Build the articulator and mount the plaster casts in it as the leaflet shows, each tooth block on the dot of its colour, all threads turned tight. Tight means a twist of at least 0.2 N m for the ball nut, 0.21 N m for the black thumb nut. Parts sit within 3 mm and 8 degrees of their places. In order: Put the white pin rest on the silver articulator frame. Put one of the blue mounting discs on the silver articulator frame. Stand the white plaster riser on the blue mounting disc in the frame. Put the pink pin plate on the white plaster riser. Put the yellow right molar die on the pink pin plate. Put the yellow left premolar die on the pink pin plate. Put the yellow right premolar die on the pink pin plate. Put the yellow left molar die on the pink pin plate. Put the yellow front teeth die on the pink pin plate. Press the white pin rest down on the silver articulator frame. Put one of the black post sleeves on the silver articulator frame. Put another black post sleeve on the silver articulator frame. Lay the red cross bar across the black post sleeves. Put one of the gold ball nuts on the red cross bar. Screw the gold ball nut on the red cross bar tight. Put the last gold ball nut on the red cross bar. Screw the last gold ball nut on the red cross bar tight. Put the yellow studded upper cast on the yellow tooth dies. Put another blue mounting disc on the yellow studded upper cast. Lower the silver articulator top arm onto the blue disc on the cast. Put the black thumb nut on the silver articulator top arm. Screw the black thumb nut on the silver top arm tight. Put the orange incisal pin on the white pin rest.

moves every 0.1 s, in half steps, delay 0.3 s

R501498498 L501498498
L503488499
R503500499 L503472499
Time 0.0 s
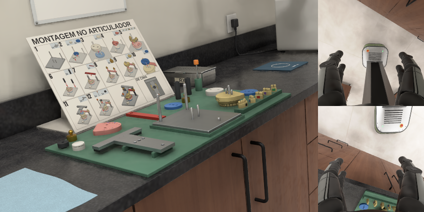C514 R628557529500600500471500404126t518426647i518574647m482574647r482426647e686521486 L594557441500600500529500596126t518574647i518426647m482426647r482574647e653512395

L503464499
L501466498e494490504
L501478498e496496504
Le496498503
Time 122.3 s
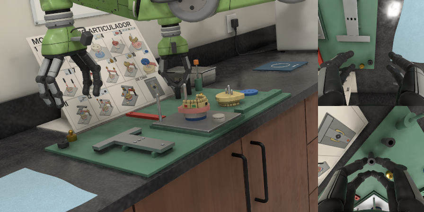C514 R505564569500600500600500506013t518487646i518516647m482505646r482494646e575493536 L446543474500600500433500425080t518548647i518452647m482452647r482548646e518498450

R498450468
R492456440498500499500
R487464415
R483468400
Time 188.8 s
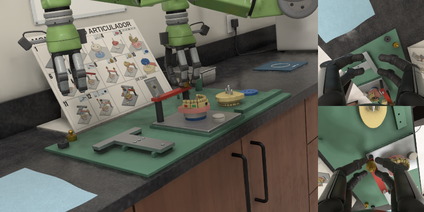C514 R509553527500600500553500415017t518484647i518517647m482517647r482483647e583508514 L446542474500600500468500595029t518523631i518478630m482478631r482523631e519489450

R504498502502390501500
R503498499500388500500
R503498499500388500500
R503498499499390502500
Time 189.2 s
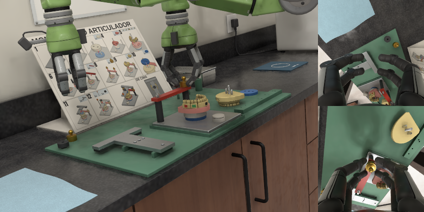C514 R509553527500600500598500480017t518484647i518517647m482517647r482483647e584506514 L446542474500600500468500595029t518523631i518478630m482478631r482523631e519489450

R504498500500390500500
R504498500500390500500
R504498502500390500500
R504498502500390500500t500504500i500497500m500497500r500503500
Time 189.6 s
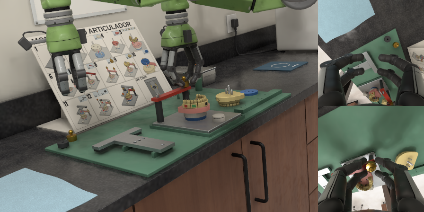C514 R509553527500600500582500557017t518484647i518517647m482517647r482483647e585503514 L446542474500600500468500595029t518523631i518478630m482478631r482523631e519489450

R503498499499388502500t500506500i500495500m500495500r500505500
R503498499499396502500r500505500
R504498500500434500500t500506500i500495500m500495500r500505500
Rt500506500i500495500m500495500r500505500
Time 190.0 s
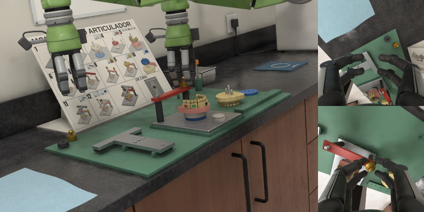C514 R509553527500600500505500600014t518485647i518516647m482516647r482484647e585499514 L446542474500600500468500595029t518523631i518478630m482478631r482523631e519489450

R504498502500496500500t500506500i500495500m500495500r500505500
Ri500495500m500495500r500505500
Ri500495500m500495500r500505500
R504500500500508500500t500508496i500491496m500492496r500509496
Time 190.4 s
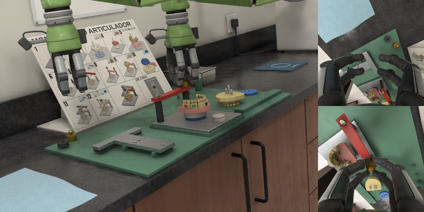C514 R509553527500600500466500594002t518492647i518510647m482510647r482490647e585498514 L446542474500600500468500595029t518523631i518478630m482478631r482523631e519489450

R504500500500546500500t500513494i500485492m500485492r500515492
R504498500500586500500t500514493i500484491m500484491r500516491
R504498502500606500500t500513493i500483491m500481490r500519490
R504498502500612500500t500516491i500479489m500478488r500522488
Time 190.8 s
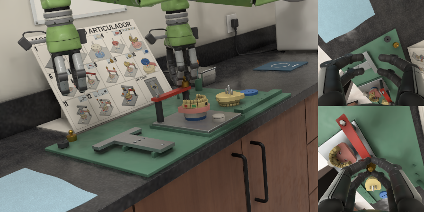C514 R509553527500600500471500596000t518495647i518507647m482506646r482494647e585498514 L446542474500600500468500595029t518523631i518478630m482478631r482523631e519489450

R504498502500612500500t500518489i500477486m500478487r500523486
R502498501500612500500t500520487i500474483m500475484r500526483
R502498501500610500500t499523486i500470481m500473482r500529481
R502498501502612501500t499523485i500470480m500471480r500531479
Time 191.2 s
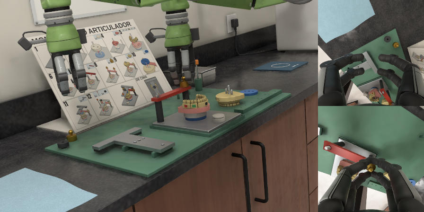C514 R509553527500600500536500593000t519497646i518504645m482503645r482496645e585501514 L446542474500600500468500595029t518523631i518478630m482478631r482523631e519489450

R502498501502612501500
R502498501500612500500
R502498501500610500500
R504500502500610500500
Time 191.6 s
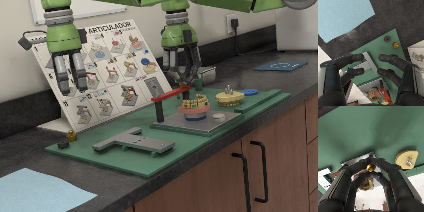C514 R509553527500600500593500538000t519497646i518504645m482502644r482496646e584504514 L446542474500600500468500595029t518523631i518478630m482478631r482523631e519489450

R504500502500612500500i500471481
R504498502500612500500
R504498502500612500500
R504500502500612500500
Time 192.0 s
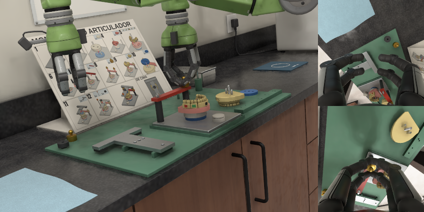C514 R509553527500600500587500450000t519496646i518503644m482503644r482495646e584507514 L446542474500600500468500595029t518523631i518478630m482478631r482523631e519489450

R504500502500610500500
R504498502500610500500
R504498502500610500500
R504500502500612500500t500525485
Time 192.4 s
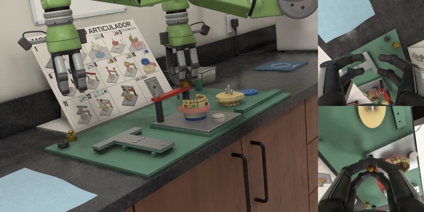C514 R509553527500600500523500403000t518496646i518502644m482504645r482494646e583510514 L446542474500600500468500595029t518523631i518478630m482478631r482523631e519489450

R504500500500612500500
R503500499500610500500
R501500498500610500500
R501498498499612502500i500473482
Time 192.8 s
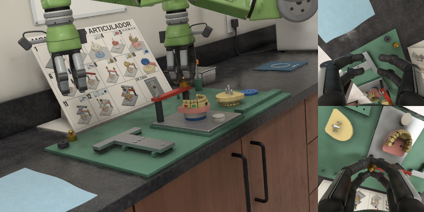C514 R509553527500600500454500411000t518495647i518502644m482503645r482494646e583511514 L446542474500600500468500595029t518523631i518478630m482478631r482523631e519489450

R502498501499612502500t500527483
R502500501500610500500
R502498501500610500500
R502498501500610500500
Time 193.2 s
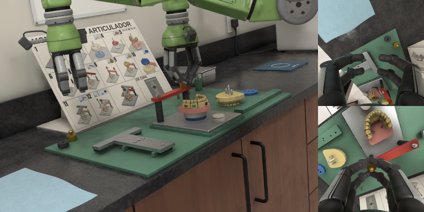C514 R509553527500600500404500472000t519494648i518502644m482503645r482494646e583512514 L446542474500600500468500595029t518523631i518478630m482478631r482523631e519489450

R502498501499612502500
R504498502499604502500t500526484m500471481
R504500502500566500500t500519488i500482489m500480487r500524485
R504500502500526500500t500503496i500500499m500498498r500505496
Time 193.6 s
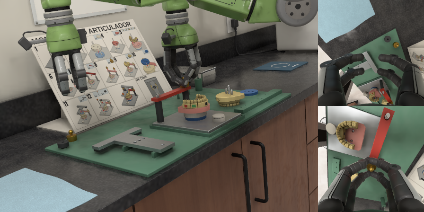C514 R509553527500600500419500558000t519494648i518502643m482503645r482494646e582513514 L446542474500600500468500595029t518523631i518478630m482478631r482523631e519489450

Rt500492499i500513503m500511502r500491500
Rt500491499i500515503m500513502r500490500
Ri500514504m500511502
Ri500508502
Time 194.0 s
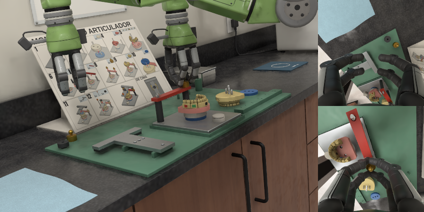C514 R509553527499600500448500586000t519492647i518502643m482505644r482493646e582514514 L446542474500600500468500595029t518523631i518478630m482478631r482523631e519489450

Ri500503501
hold
hold
hold
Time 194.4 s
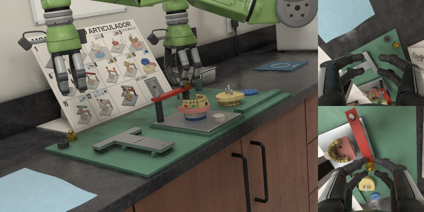C514 R509553527500600500448500585017t519483646i518516646m482516646r482484646e582514514 L446542475500600500468500595029t518523631i518478630m482478631r482523631e519489450

R504498500500456500500
R504498500500410500500
R504498500500390500500
R503498499500388500500
R503500499500390500500
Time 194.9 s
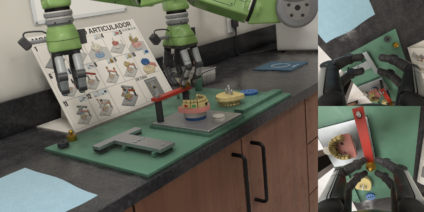C514 R509553527500600500424500565017t519483646i518516647m482517646r482484646e582514514 L446542474500600500468500595029t518523631i518478630m482478631r482523631e519489450

R503498499500390500500
R504498500502390501500
R504498500500388500500
R504498500500388500500
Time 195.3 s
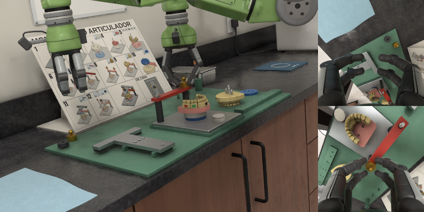C514 R509553527500600500400500491017t519483646i518516647m482517646r482484646e582512514 L446542474500600500468500595029t518523631i518478630m482478631r482523631e519489450

R504498502500390500500
R504498502500390500500
R504498500500390500500
R504498500500388500500
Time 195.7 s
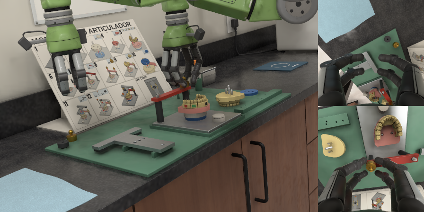C514 R509553527500600500431500428017t519483646i518516647m482517646r482484646e583512514 L446542474500600500468500595029t518523631i518478630m482478631r482523631e519489450

R503498499500388500500
R503498499500390500500
R504498500499390502500
R504498500499390502500
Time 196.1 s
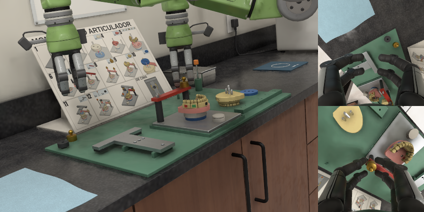C514 R509553527500600500515500401017t519483646i518516647m482517646r482484646e583509514 L446542474500600500468500595029t518523631i518478630m482478631r482523631e519489450

R504500500502390501500
R503498499502388501500
R504498500500390500500
R504498500500390500500
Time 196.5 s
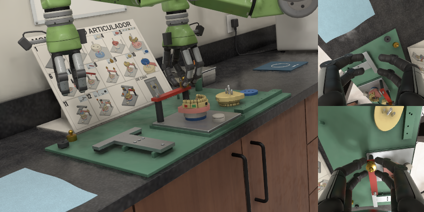C514 R509553527500600500575500434017t519483646i518516647m482517646r482484646e584508514 L446542474500600500468500595029t518523631i518478630m482478631r482523631e519489450

R504498502500390500500
R503498499500388500500
R503498499499390502500
R504498500499390502500
